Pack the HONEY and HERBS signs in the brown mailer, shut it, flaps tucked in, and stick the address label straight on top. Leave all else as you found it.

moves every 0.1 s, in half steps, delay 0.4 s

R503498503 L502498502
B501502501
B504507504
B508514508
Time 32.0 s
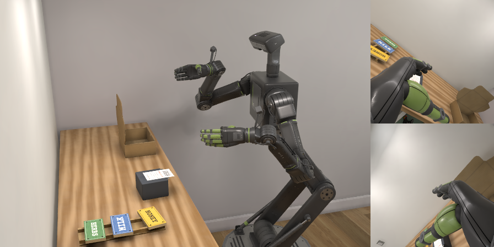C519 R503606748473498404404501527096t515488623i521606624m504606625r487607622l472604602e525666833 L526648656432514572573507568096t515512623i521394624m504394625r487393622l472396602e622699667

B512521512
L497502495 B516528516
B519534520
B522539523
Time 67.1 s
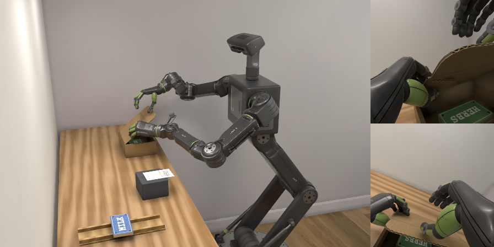C519 R446656764466587465410459485047t515516624i521577625m504577625r488578622l473580609e503658851 L435683747443560556578560515003t515460623i521443624m503441626r487440621l473444609e527677663

R502560498t499493501 Lt513466481i499502500m502514494r500505498
R484558493t498491501 Lt514465481i499500501
R471550490t497489501
R464534487t497490501
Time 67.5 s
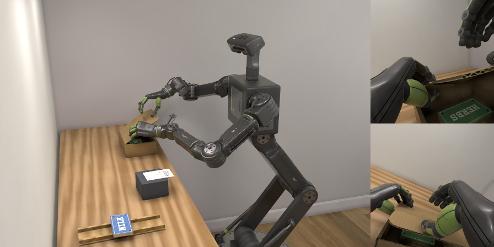C519 R451663765465587465410458485041t516522624i521577625m504577625r488578622l473580609e507660856 L435684747443561556579560515004t514462624i521445623m503441626r488440621l473444609e527677663

R462522488 L506492499t514464480i500501499m500515493
R476512491 Lt513466480i500503498
Rt498499500 L506498499
Rt499502500
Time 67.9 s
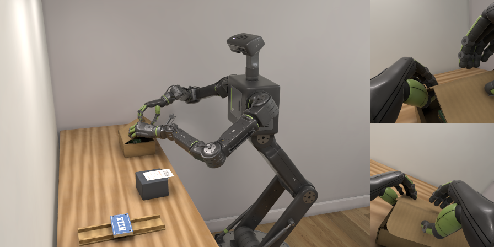C519 R448674765466587465410459485045t516517624i521577625m504577625r488578622l473580609e509665856 L435685747443560556579560515005t515463624i520445624m504441626r488439621l473444609e527678664

Rt499503500
Rt499504500
Rt500503500i500499500r500495500l500495500
Rt501508500i500497500m500498500
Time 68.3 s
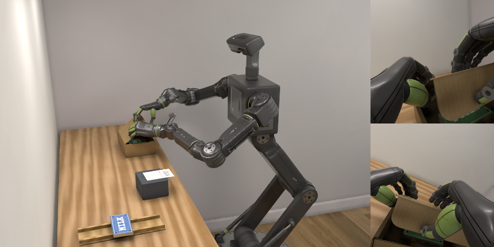C519 R443676763466588465410459485052t515511625i521577625m504577625r488578622l473580609e508666853 L435684747443560556579560515004t516461623i520443624m503441626r487440621l473444609e527677663

Rr500498499
Rr500498499l500498500
Rt500505499
Rr500499500
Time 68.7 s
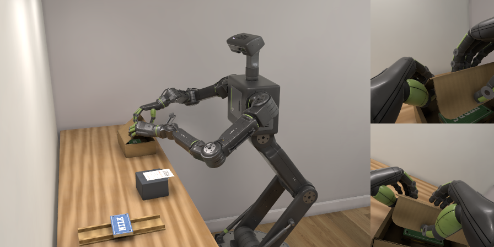C519 R443676763466587465410459485050t515513624i521577625m504577625r488578622l473579609e508667853 L435684747443560556578560515004t516460623i520443624m503441626r487440621l473444609e527677663

R500506498 L508506500502498500500i500504499r500504499
R502522498t500501500i500501500 L513520501500496510500
R504536499m500501500r500499500 L517532502498494519500
R504538499t500500501i500502500 L517538502496496521500m502517492
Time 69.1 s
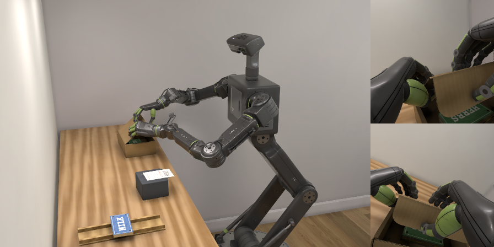C519 R443676763466587465410459485045t515516625i521575625m504576625r488577622l473575609e508667853 L435684747443560556578560515004t516460623i520443624m503440626r487440621l473444609e527677663

R504532499t501502500r500501500 L513538501496498519500e536552523
R504522499t501506500i501500500 L510534500499500513500e526536517
R504514499t502511499i500498500m500499500 L508528500499500504500t512468481m500519491e519524512
Rt501511499m500497500 Le512512508
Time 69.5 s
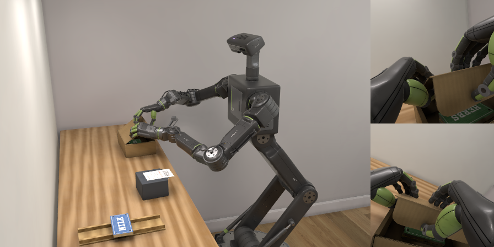C519 R444679763465587465410458484048t515513624i521575625m504577625r488577621l473575609e509668853 L436686748436555554572568516004t516460623i521442624m503440626r487438621l473444609e531684666

Rr500499500 L504520499503500495500
Rr500499500
hold
L504516499t508479490i500503499m499513494r500505499
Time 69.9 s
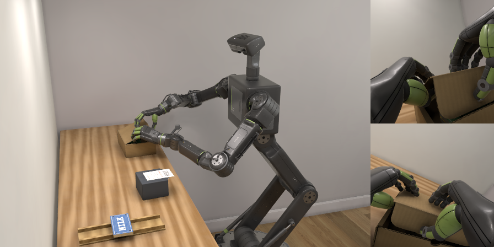C519 R445684763465587465411458485053t514509625i521576625m504579625r488580621l473574609e511670854 L437689748429547551561578513004t517459623i521442624m506439626r487437622l473444609e537692670

R500500500503500493500t501508500i500501500m500498500l500502500 L506506499502500498500t502495498i500501500m499503499r500501500
R500498500504500491500t501505500i500504500m500499500r499500500l500506500 L505498497500500500500t500501500i500498500m500499500r500498500l500498500
R500496498504500489500t501504500i500505500m499500500l500506500 L509496494t501503500i500496500m501496500r500496500l500496500
R500496498503502487500l500505500 L518494488t501508500i500493500m501493500r500495500l500491500
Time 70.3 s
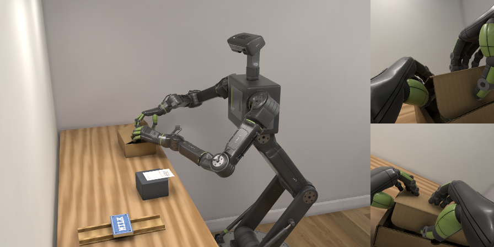C519 R445684763465587465411458485052t514510624i521574625m504579625r488580621l473574609e511670854 L437689748428547551561578514004t517459623i521442624m506439626r488437622l473444609e537693671

R500498500505502485500t501503500 L535488480t500510500i500493500m499494499r500495500l499490500e511494467
R500500500505500485500t501507500i500497500m500498500r500499500l500495500e484484493 L545484470t499509500i500496501m498498499r500498500l500492500e518492453
R500502500503500487500t502511500i500495500m500496500r500499500 L550482458t499507500i500500501m498502499r500502500l500496500e529492446
R502508500502502489500 L548484450t499502501e537490445
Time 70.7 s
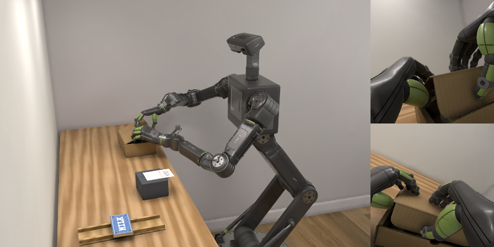C519 R445683764469589467409462483055t514509624i521578625m504580625r488581621l473579609e510669854 L438689748428547551560579513009t516462623i521440625m506437627r488435622l473443609e538693670

R506520501502502491500r500499500 L535484445t499499501e534484448
R507530503502500489500t501509499 L517480447e523480454
R504534501505500478500 L501472459t500498500e506474464
R502532500509502467500 L492468471
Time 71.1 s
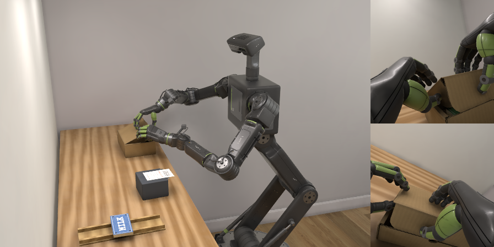C519 R445682764476592470406470482056t514509625i521577625m504583625r488583621l473577609e507666852 L447685742428547551561578514025t516473624i521433625m504433625r488432622l473432609e542692660

R500522500510502463500t501509499i500498500m500494500l500499500 L488472482
R500518500511500465500t501511499 L492478492
R502510500507500478500t501506500i500501500m499495500l500502500 L497488497
R504506499t500503500i500499500m499495500l500498500
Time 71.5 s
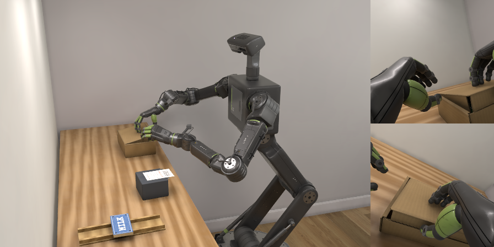C519 R447687764484595472404478482052t514512624i521574625m505583625r488583621l473576609e506666852 L451681731428547551561578514023t515472625i521435626m504434625r488434622l473432609e547687650

Rt500494500i500506500m499499500r500498500l500506500
hold
Rr500497500
Rm499498501
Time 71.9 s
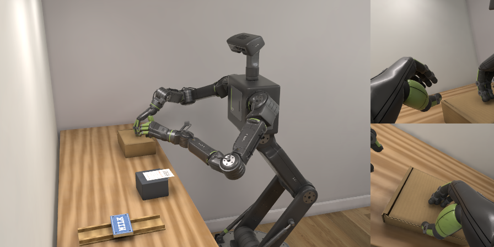C519 R446689764503598479402499482042t515520624i521573625m505580625r488582621l473575609e502664846 L449677728428547551561578514022t515472624i521435626m504434625r488434622l473432609e546684648

Rr500497501 L500500502
Rr500497501
hold
hold
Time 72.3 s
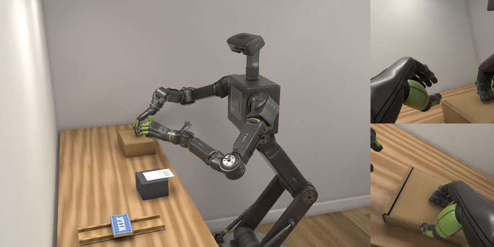C519 R446689764503598479402500482050t515514624i521579625m504580625r488581621l473581609e501664846 L449677728428547551561578514022t515472624i521435626m504434625r488434622l473432609e546684648

R506488501 L511498483498498500500t500508500i500492500m500492500r500492500l500492500
R502466502499498496500 L523500464498496498500t500514500i500486500m500486500r500490500l500486500
R483446508496490501500r500501500 L537500443495492497500r500489500
R466446514495480505500m500501500 L547500426495490497500r500493500e555476445
R453464521492472508500 L554502419495490497500e567470442
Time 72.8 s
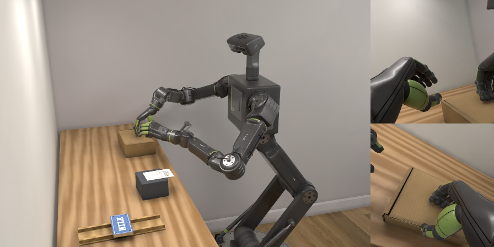C519 R446689764503598479402499481051t515514624i521579625m504580625r488579622l473581609e501663846 L449677728428547551561578514022t515472624i521435626m504434625r488434622l473432609e546684648

R444484527490468510500 L553504415495490497500e574466445
R441494529490466512500 L551504415495490497500e575462449
R441496529490466512500 L553502415495488495500
R441494527490466512500 L553502415495488495500
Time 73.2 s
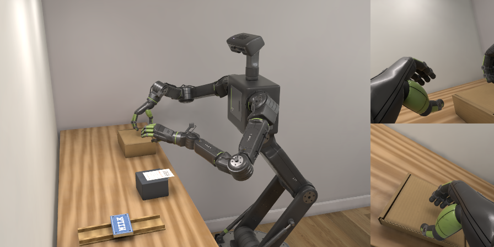C519 R443681766505597478404499474050t515514624i521579625m503579626r488579622l473581609e500660847 L456677716426549546561578515049t515485624i521421626m504421625r488422622l473419609e555681640

R441494527490464512500 L553502415493490497500
R442496527492466512500 L553504415493490497500
R448496526492470512500 L553504415495488495500
R462498521494476510500 L551502417495488495500
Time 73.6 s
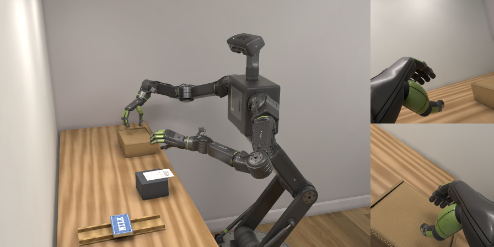C519 R430679771504596472414489451050t515514624i521579625m503579626r488579622l473581609e501659848 L468678697424553538562576517050t515486624i521421626m504421625r488421622l473418609e572672628

R474498514497484507500 L551502417495490497500
R487498507498492502500 L552504419495490497500
L547504424495490497500
L535500443497492497500
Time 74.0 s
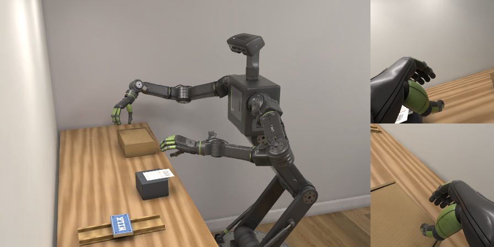C519 R417678777504594466430478432050t515514624i521579625m503579626r488579622l473581609e496659841 L479679677423557529563575519050t515486624i521421626m504421625r488421622l473418609e590658621

L524500462
L513500483
L505500495500498500500
hold
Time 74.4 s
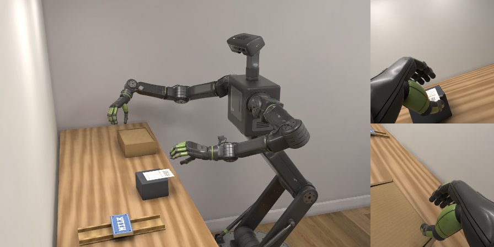C519 R413677778505593464436475427050t515514624i521579625m503579626r488579622l473581609e494657836 L490680659423560520563575521050t515486624i521421626m504421625r488421622l473418609e600636619

hold
hold
hold
R505498503
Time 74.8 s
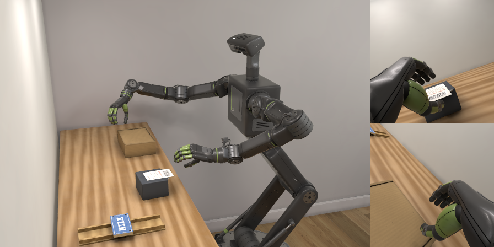C519 R413678778504593464436475427050t515514624i521579625m503579626r488579622l473581609e494657836 L493680654423561518563574522050t515486624i521421626m504421625r488421622l473418609e602630620

L501496504
hold
L502498502
hold
hold
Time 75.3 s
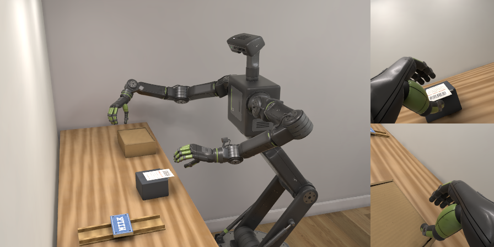C519 R413678779504593464436475427050t515514624i521579625m503579626r488579622l473581609e494657837 L493681654423561518563574522050t515486624i521421626m504421625r488421622l473418609e602630620

L495520495495500507500t500494500i500505500m500505500r500505500l500505500
L486544491493500514500
L477552491494500518500t500494500i500505500m500505500r500505500l500505500
L471544490494498518500t500496500i500506500m500505500r500506500l500505500
L469528488495498513500t500496500i500506500m500505500r500506500l500505500
L467510489496500509500t500496500i500506500m500505500r500506500l500505500e480542504
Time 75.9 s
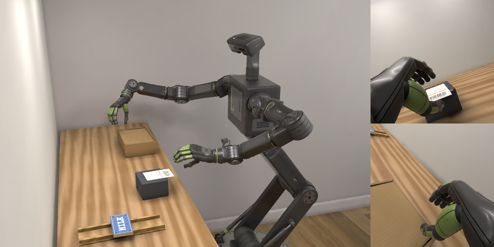C519 R413678779504593464436475427050t515514624i521579625m503579626r488579622l473581609e494657837 L493682653421559517562576521048t515485624i521422626m504422625r488422622l473419609e601632620

L472500492t500496500i500506500m500505500r500506500l500505500e482522502
L480496494500500502500t500496500i500506500m500505500r500506500l500505500
L491496498t500495500i500506500m500505500r500506500l500505500
L498492498t500495500i500506500m500505500r500506500l500505500
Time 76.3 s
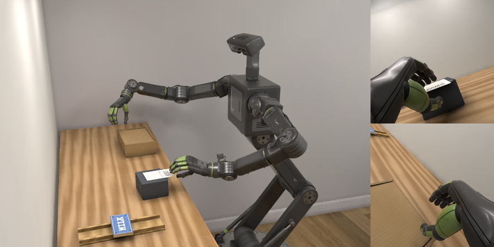C519 R413678778504593464436475427050t515514624i521579625m503579626r488579622l473581609e494658837 L486692651415550514552583518034t515478625i521430626m504429625r488429622l473427609e597649620

L500490500t500495500i500506500m500505500r500506500l500505500
L502488502t500495500i500506500m500505500r500506500l500505500
L502490502t500495500i500506500m500505500r500506500l500505500
L502492502t499495500i500507500m500505500r500506499l500505500
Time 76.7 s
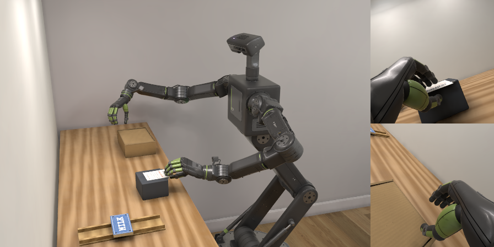C519 R413678779504593464436475427050t515514624i521579625m503579626r488579622l473581609e494657837 L481692649414548514550585517023t515474625i521437626m504435625r488437622l473433609e595653620

L500492502t499495500m500505500r500505499l500505500
L500490500t500494500m500505500l500505500
Lt500494500m500505500r500501500l500505500
Lt500494500m500504500
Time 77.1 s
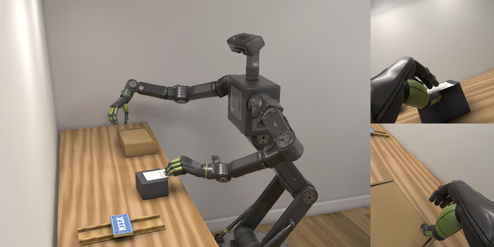C519 R413678779504593464436475427050t515514624i521579625m503579626r488579622l473581609e494657837 L481690649414548514550585517010t516467625i521444626m504441625r488444622l473439609e595652620

Lt500496498i500505498m500500499l500506500
Lt500492496i499507497m500501498r500502499
Lt501488495i499509497m500502498r501503499
hold
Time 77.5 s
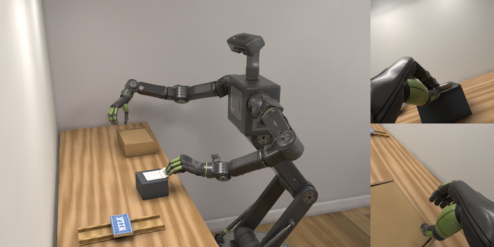C519 R413678779504593464436475427050t515514624i521579625m503579626r488579622l473581609e494657837 L481689649414548514550585517000t515462625i521448626m504447626r487447622l473445609e595651620

Rt500503500i500499500m501499499r500499499l500499500 L502488502
Rt500508500i500496500m501497499 L505474503498500502500r500502499
R505498503t500503500i500499500m500499499r500499500 L507458503497500507500
Rt500507500i500496500m500497500 L507448503497500507500m500503499
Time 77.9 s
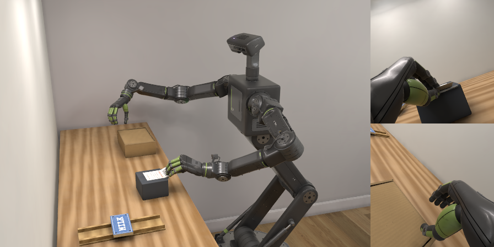C519 R413678779504593464436475427050t515514624i521579625m503579626r488579622l473581609e494657837 L481689649414548514550585517000t515461624i521450625m504447625r487448622l473451609e595651620

Rt500497500i500501500m500500501 L508436507498500509500
R500498502 L511424512496500511500
L504430530496500511500
L489450560496500509500
